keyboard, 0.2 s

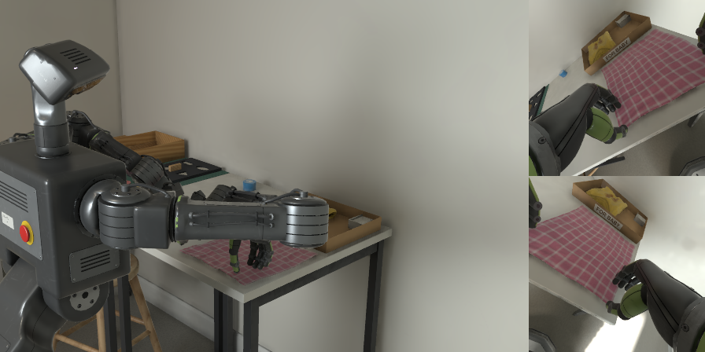R -35 707 1465, -7 100 5, 69 1 73, 36, tips 15 21 124, 21 72 125, 4 72 125, -13 73 121, -28 75 109. L -184 706 1622, 5 100 -5, -73 1 -68, 36, tips 15 -22 124, 21 -73 125, 4 -72 125, -12 -73 121, -27 -75 109. Base. Camera 753, 1 31 95, 100 -2 0

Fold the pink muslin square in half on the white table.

R> a1 f2 L> f2 x1
